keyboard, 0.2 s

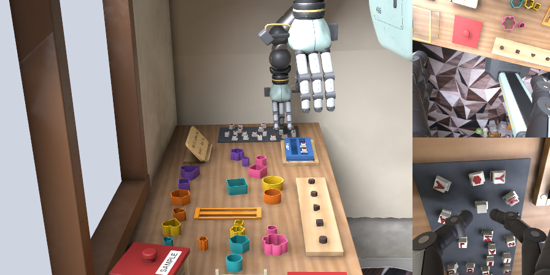R 234 681 2041, 0 100 -5, -5 -5 -100, 21, tips 0 -20 145, 23 101 131, 0 18 146, -23 102 129. L 183 317 1127, 0 100 0, -8 0 100, 126, tips 0 76 145, 23 -74 147, 0 -74 147, -23 -74 147. Base. Camera 726, -2 33 94, 100 5 0

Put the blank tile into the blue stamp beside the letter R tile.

R> a1 f13 s2 e1
